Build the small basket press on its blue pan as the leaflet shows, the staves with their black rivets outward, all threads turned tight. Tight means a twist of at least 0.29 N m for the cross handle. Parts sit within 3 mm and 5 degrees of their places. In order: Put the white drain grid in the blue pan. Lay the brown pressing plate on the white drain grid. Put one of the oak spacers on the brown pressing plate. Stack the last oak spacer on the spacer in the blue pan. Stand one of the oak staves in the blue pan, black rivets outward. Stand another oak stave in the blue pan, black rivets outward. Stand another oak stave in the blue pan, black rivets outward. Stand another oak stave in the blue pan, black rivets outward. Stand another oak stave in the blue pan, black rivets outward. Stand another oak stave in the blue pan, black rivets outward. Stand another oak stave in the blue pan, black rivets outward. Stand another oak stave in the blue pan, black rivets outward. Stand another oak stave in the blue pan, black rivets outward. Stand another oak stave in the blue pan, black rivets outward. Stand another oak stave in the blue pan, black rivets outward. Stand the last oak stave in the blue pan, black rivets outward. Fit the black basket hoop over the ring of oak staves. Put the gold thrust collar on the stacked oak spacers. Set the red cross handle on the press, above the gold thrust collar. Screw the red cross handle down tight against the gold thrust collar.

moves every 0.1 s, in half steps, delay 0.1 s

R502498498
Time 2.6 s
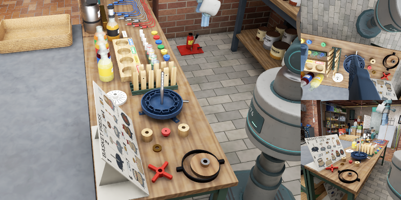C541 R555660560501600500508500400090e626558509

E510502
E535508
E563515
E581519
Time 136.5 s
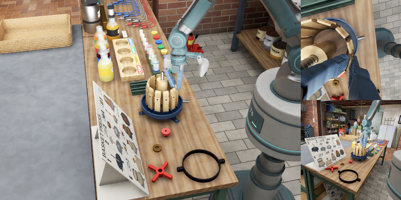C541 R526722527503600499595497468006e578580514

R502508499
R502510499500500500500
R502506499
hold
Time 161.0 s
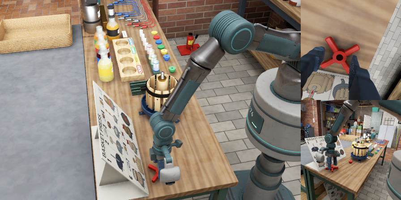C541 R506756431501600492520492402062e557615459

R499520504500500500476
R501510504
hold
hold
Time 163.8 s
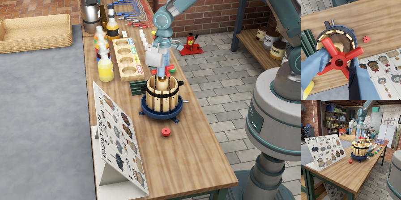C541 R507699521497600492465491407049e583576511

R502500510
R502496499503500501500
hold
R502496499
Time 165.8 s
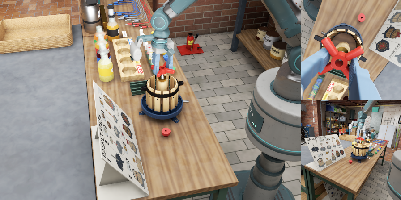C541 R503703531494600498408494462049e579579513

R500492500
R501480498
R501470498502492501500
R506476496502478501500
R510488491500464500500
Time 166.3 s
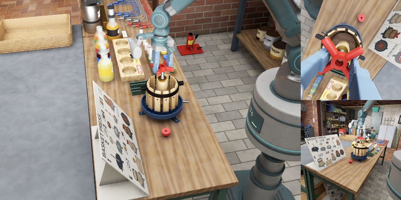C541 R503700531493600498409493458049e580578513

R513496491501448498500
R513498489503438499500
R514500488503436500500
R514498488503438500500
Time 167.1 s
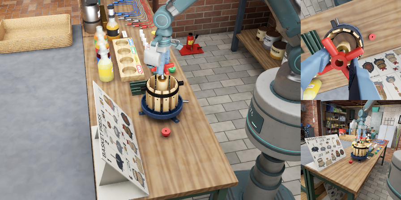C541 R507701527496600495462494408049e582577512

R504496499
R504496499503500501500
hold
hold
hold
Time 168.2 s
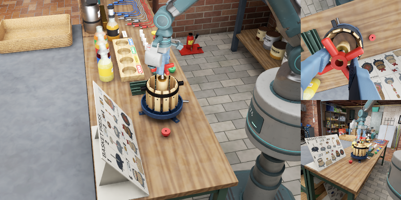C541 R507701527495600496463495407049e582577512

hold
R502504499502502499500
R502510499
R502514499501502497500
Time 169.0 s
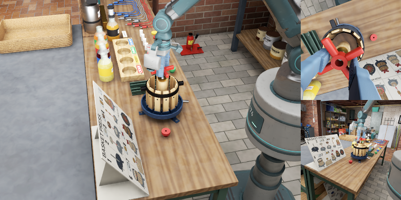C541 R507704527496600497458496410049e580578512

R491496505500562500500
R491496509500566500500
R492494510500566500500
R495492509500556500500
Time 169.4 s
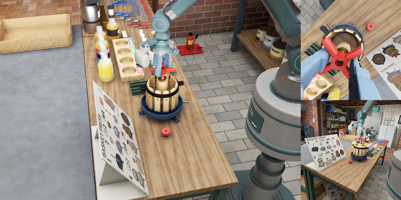C541 R504704529496600499424496435049e579579512

R498490506500542500500
R499490502500524500500
hold
hold
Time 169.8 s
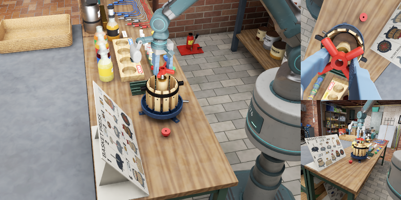C541 R503704531496600501408496462049e579580512

hold
R502494496499500502513
R502494496500500500540
R498486495500500496540
R493480497499500491537
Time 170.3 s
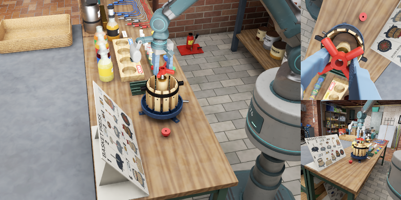C541 R503704531496600501407496463053e578580512

R488482514
R490488535499500497500
R511494557
R535498567
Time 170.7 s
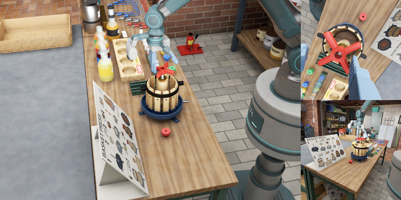C541 R501701534500600500407500462090e577581514

R564500550
R582500521
R585498483
R571498449
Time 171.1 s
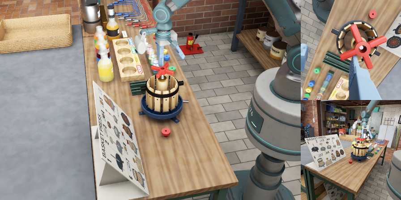C541 R512701544500600499407499463090e583578518

R538500423
R505500414
R467502422
R439500443
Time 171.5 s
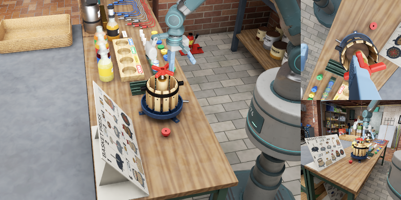C541 R520701531499600500407500463090e588573512

R423500477
R421498513
R437498548
R461500573
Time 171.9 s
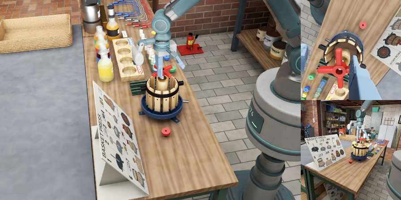C541 R508702524501600501407501463090e579579510

R498500584
R535500579
R567498553
R583498524
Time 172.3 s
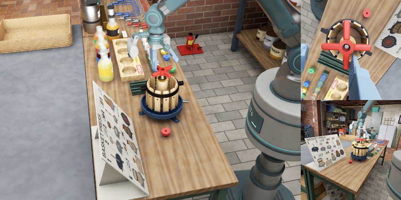C541 R503703541500600499407500463090e577582517

R583498482
R570498451
R542500424
R510500413
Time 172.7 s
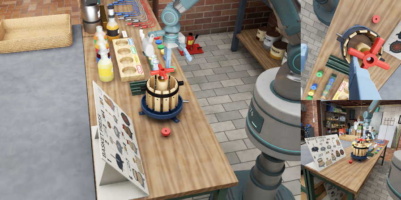C541 R519703539499600500407499463090e587575516

R472500421
R442500442
R424500475
R419500508
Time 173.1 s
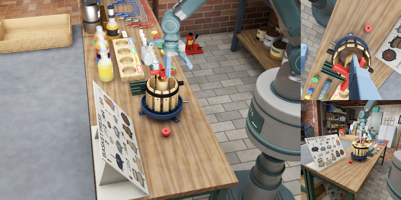C541 R515703524500600501407500463090e584575509

R433498546
R460498572
R498498584
R531500578
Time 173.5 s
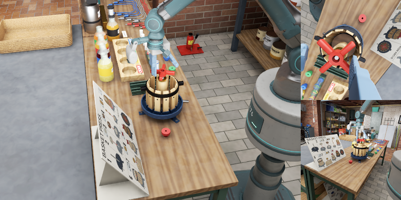C541 R501704532501600500407501463090e575583513

R564498555
R583498525
R586498486
R574498452
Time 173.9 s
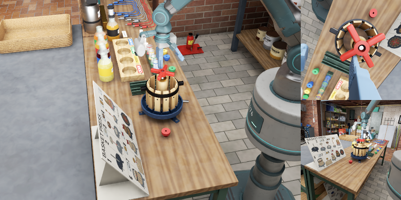C541 R511704544499600499407499463090e581579519

R543500427
R512500414
R473500420
R443500438
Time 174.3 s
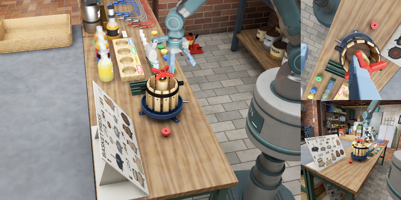C541 R520704531499600500407500463090e587574512

R424500473
R422500507
R432500544
R456500571
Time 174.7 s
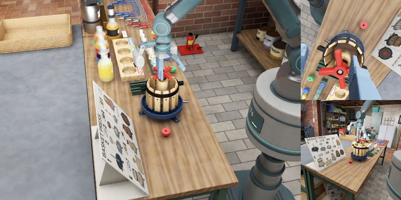C541 R506705524501600501407501463090e578580510

R494498584
R527498580
R561498557
R581500529
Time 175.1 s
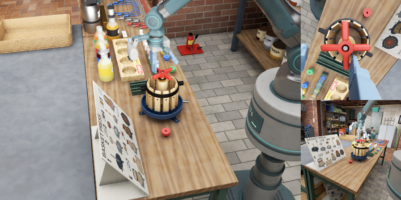C541 R503705540500600500407500463090e576583517

R586500490
R575498455
R546498426
R515500415
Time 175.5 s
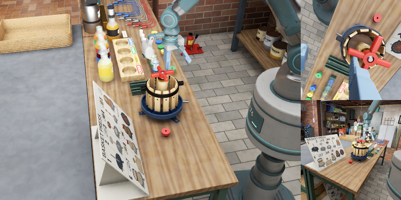C541 R518706540499600500407499463090e585576517

R476502421
R446500437
R424500469
R419500503
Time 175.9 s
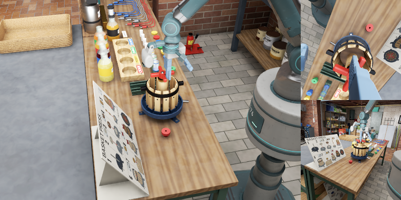C541 R517706526500600501407500463090e583576510

R431498541
R455498568
R492498583
R526500580
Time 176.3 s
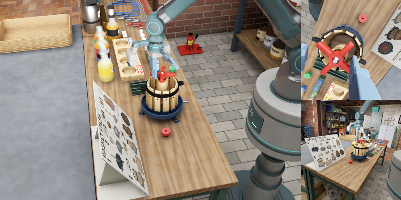C541 R501707531501600500407501463090e574584513

R560498559
R580498531
R584498491
R573500459
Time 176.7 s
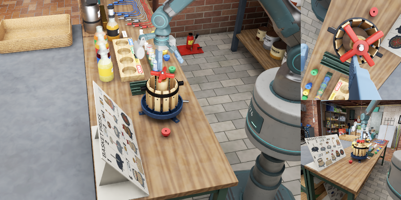C541 R510707544500600500407500463090e579581519

R547500444
R524500447
R509498467
hold
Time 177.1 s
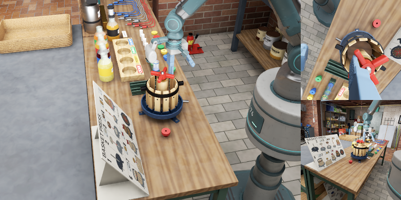C541 R521707535500600500407500463090e585575515

hold
hold
R499498482
R490498466
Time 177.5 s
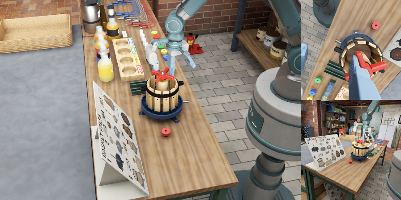C541 R521707533500600500407500463090e585575514

R475500451
R458500450
R442500468
R437498489
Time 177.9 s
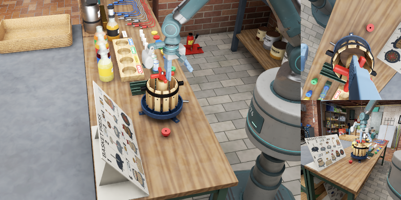C541 R516708525500600500407500463090e582577510

R448498507
R467498512
R482496512
R489496511
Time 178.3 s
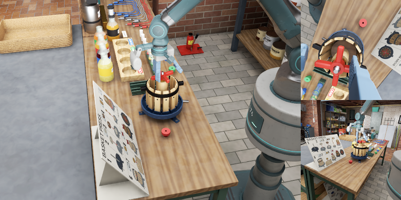C541 R505708525501600500407501463090e576582510

R490496509
R492496510
R494496510
R495496511
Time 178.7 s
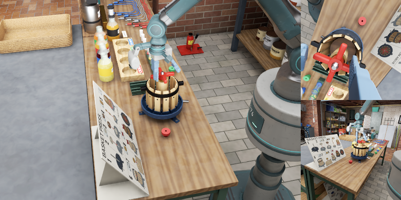C541 R503708526501600500407500463090e575583511

hold
hold
R504496502
R509492495
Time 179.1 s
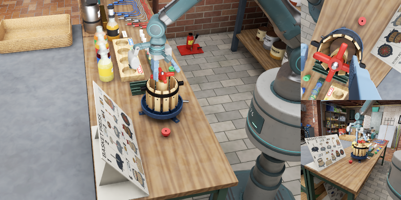C541 R503708526501600499407501463090e574583511

R511476489
R508458486
R511434483
R520418482
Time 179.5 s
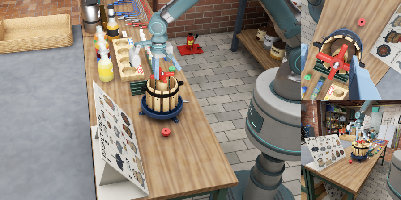C541 R504704525500600500407500463090e578580510

R539412484
R553416487
R550430490
R537448494
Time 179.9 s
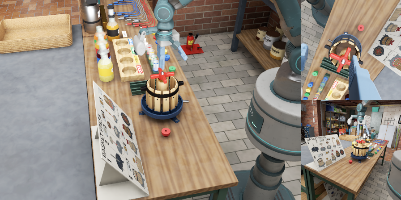C541 R509689522499600500407500463090e590571507

R519474497
R507490499
R503498499
hold
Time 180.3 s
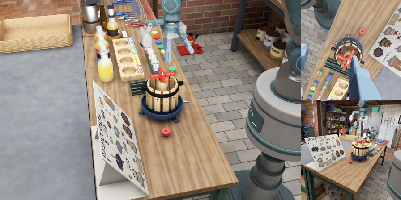C541 R515680521500600500407500463090e596568506

hold
hold
hold
hold
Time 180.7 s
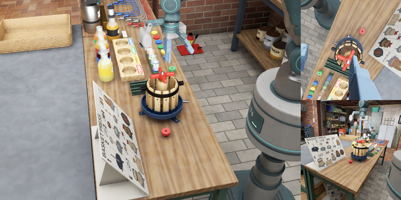C541 R516680521500600500407500463090e596568506

hold
hold
hold
hold
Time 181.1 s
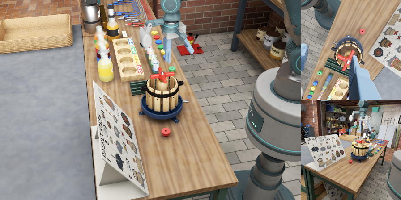C541 R515680521500600500407500463090e596568506

hold
hold
hold
hold
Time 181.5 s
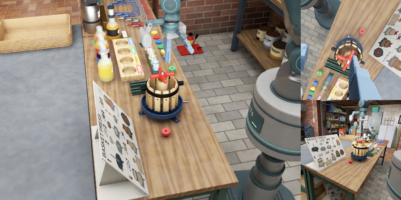C541 R515680521500600500407500463090e596568506

done
